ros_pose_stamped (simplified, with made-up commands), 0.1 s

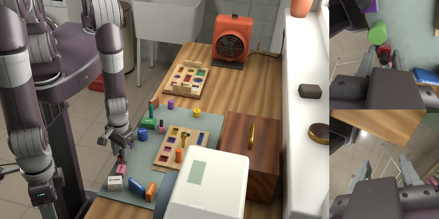R 234 -470 1062, 0 0 -100, 57 -82 0, 60. L 247 -103 904, 0 1 -100, 92 -39 -1, 37. Base. Camera 635 -853 1722, -23 77 -60, 95 30 1
right_pose: {position: {x: 0.2340, y: -0.4703, z: 1.0618}, orientation: {x: 0.954, y: 0.301, z: 0.001, w: 0.000}}
right_gripper: {position: 0.0600}
left_pose: {position: {x: 0.2468, y: -0.1030, z: 0.9036}, orientation: {x: -0.834, y: -0.552, z: -0.001, w: 0.005}}
left_gripper: {position: 0.0375}
base: {forward: 0.0000, left: 0.0000, turn_left: 0.000}

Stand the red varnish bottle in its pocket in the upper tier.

right_pose: {position: {x: 0.2339, y: -0.4700, z: 1.0618}, orientation: {x: 0.954, y: 0.301, z: 0.000, w: 0.000}}
left_pose: {position: {x: 0.2473, y: -0.1029, z: 0.8869}, orientation: {x: -0.834, y: -0.552, z: 0.000, w: 0.002}}
base: {forward: -0.0001, left: 0.0000, turn_left: 0.000}
